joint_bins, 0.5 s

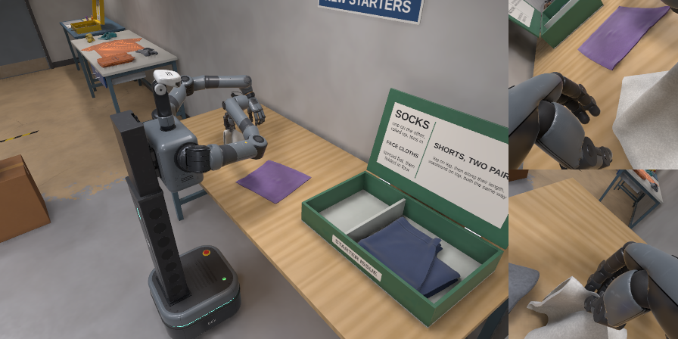R joints 77 11 -58 88 81 -68 -9, 461 247 141, -2 0 -100, -7 100 0, 0, tips 17 44 120, 25 60 124, 6 58 124, -13 53 121. L joints 91 68 -91 72 142 -71 -74, 628 260 138, 0 0 -100, -6 100 0, 44, tips 17 -17 124, 26 -77 125, 6 -77 125, -15 -77 121. Torso joints 570. Base. Camera -310 -1376 1076, 40 72 -56, 85 -52 -6

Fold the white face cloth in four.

120 134 125 138 122 132 131 0 128 128 128 128 128 128 128 128 128 128 128 128 119 120 130 136 123 137 121 138 128 131 128 128 126 128 128 126 128 128 126 128 128 128 128 128
